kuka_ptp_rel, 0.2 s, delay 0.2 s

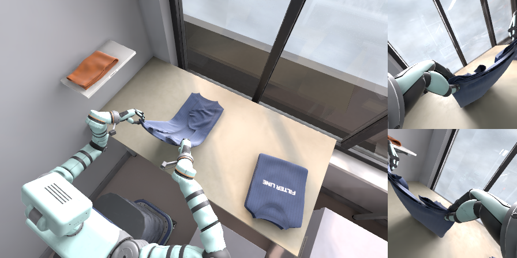R joints 106 85 -78 121 82 -45 84, 539 -142 326, 24 44 -86, 92 17 35, 0, tips 12 31 106, 16 44 106, 4 41 106. L joints 63 23 0 118 83 -126 81, 541 96 326, 24 -44 -86, -92 18 -34, 1, tips 13 -33 104, 18 -45 105, 4 -47 104. Torso joints 205. Base. Camera 291 -392 1151, 37 26 -89, 53 -85 -3

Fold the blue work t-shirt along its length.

R: PTP_REL {A1 2.89, A2 2.56, A3 0.92, A4 3.79, A5 5.78, A6 -3.92, A7 1.42}
L: PTP_REL {A1 2.06, A2 5.09, A3 -2.07, A4 4.49, A5 9.05, A6 -5.41, A7 11.90}
L: GRIP(0.0)
